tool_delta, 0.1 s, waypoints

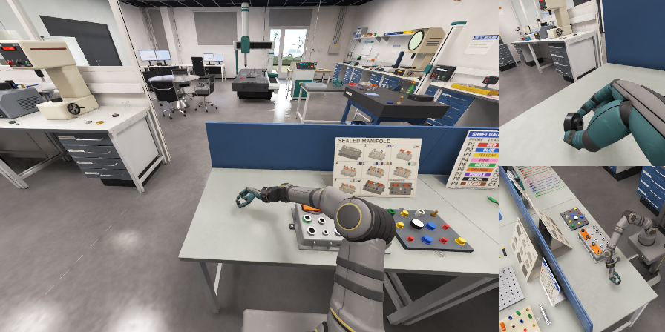R -45 564 500, -76 56 -32, -39 0 92, 13, tips 12 21 104, 12 56 105, 5 38 53. Base. Camera 638, 0 59 81, 100 0 0

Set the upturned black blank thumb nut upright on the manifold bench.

R476511540499517500487t501513497i502488497m500500500 B500500500
